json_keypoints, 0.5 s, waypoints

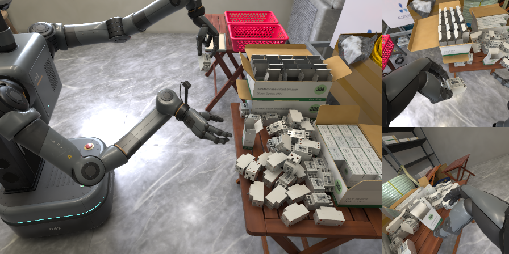R 723 -220 592, 91 0 -41, 1 -100 1, 76, tips 17 0 124, 28 93 125, 6 93 124, -13 40 67. L 710 61 739, -28 -41 -87, -93 -12 35, 26, tips 16 -28 124, 26 -71 125, 6 -71 125, -14 -43 57. Camera 508 -893 1216, 11 74 -66, 99 -15 0
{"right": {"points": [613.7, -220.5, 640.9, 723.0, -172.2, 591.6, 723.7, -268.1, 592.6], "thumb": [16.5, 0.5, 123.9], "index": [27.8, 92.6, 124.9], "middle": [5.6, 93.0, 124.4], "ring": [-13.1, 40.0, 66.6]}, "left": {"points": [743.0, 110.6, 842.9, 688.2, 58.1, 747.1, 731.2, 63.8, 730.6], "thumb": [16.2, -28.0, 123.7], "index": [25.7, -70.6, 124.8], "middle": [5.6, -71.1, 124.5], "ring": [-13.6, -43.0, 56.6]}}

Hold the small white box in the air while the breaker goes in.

{"right": {"points": [656.8, -194.7, 605.1, 776.3, -174.3, 560.6, 753.4, -267.1, 559.4], "thumb": [16.6, 0.8, 123.9], "index": [27.8, 92.3, 124.9], "middle": [5.6, 92.3, 124.3], "ring": [-13.1, 40.6, 66.1]}, "left": {"points": [743.3, 110.3, 842.3, 695.6, 58.8, 743.7, 724.2, 62.5, 732.8], "thumb": [18.3, -42.1, 120.3], "index": [24.6, -63.1, 123.4], "middle": [5.6, -64.7, 122.9], "ring": [-13.5, -43.1, 56.6]}}
